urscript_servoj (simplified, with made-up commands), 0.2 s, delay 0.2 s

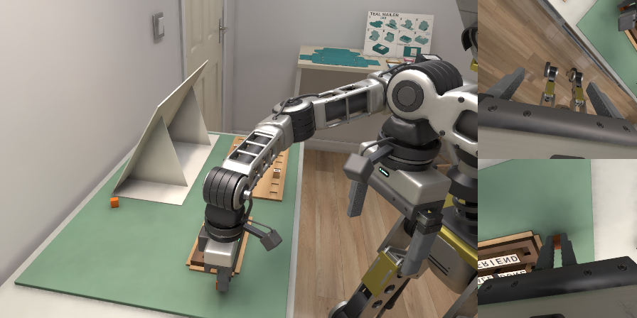R joints 79 2 -82 49 -103 89 -105, 557 -23 36, 0 0 -100, 49 87 0, 13. L joints 109 40 -86 110 -70 99 -108, 381 135 237, 0 0 -100, 0 -100 0, 110. Torso joints 418. Base. Camera 703 431 570, -30 -82 -49, -95 32 3
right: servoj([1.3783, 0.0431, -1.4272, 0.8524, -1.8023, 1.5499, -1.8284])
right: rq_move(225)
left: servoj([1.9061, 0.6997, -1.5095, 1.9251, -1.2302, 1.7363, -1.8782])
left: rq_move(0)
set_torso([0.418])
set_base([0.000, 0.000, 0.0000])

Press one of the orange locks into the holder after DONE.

right: servoj([1.3754, 0.0427, -1.4291, 0.8517, -1.8044, 1.5456, -1.8267])
right: rq_move(255)
set_base([0.000, 0.000, -0.0001])
